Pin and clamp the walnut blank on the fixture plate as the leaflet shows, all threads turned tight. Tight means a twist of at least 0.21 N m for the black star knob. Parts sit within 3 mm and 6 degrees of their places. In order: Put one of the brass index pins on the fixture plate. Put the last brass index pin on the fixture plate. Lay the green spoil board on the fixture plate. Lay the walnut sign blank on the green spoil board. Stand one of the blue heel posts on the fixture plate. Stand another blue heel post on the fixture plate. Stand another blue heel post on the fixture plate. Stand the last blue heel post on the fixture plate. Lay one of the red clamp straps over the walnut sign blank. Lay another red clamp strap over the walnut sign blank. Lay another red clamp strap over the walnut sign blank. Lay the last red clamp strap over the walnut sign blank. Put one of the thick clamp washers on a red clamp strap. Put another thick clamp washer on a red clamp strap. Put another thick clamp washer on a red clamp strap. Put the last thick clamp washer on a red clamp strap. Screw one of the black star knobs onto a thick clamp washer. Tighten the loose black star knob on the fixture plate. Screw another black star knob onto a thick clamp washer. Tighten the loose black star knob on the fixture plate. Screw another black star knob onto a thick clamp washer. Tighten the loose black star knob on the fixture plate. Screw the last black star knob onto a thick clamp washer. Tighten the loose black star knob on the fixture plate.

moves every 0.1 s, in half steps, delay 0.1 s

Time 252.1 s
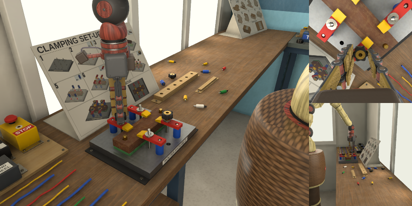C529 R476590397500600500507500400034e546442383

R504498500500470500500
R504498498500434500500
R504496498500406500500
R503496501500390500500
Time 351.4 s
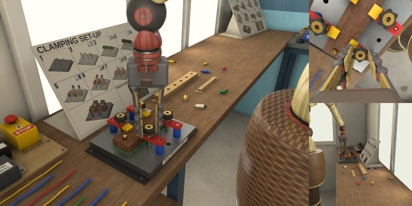C529 R497591382501600499600499493031e558436376

R503498501500618500500
R503498501500618500500
R503498501500614500510
R503498501500602500500
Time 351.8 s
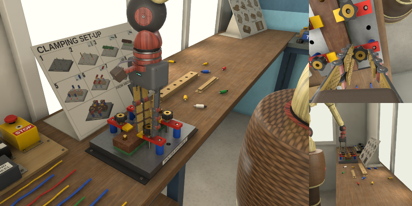C529 R497591382500600500551499414031e558436376

R503498501500586500500
R503498501500550500500
R503498501500512500500
R502496499500468500500
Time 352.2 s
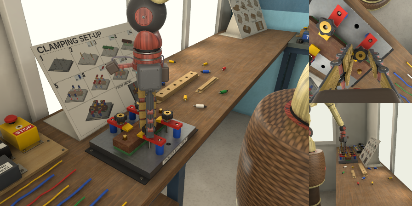C529 R497591382501600500515500401041e558436376

R504496498500432500500
R504496498500404500500
R504496500500390500500
R503496501500384500500
